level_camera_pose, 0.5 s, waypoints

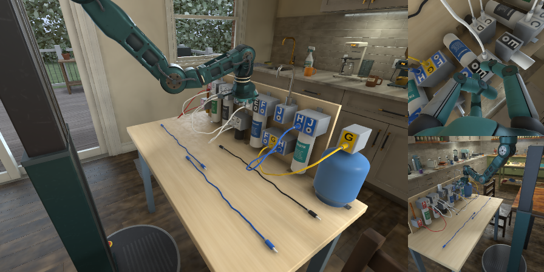R 189 287 872, 30 69 66, 29 -72 63, 27, tips 0 29 107, 16 9 152, -16 9 152. Base. Camera 579, 0 46 89, 100 0 0
R547572468530569566529428563027t500500500i500500500m500500500 B500500500

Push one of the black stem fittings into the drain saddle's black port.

R547604468529569566529428563027m499500500
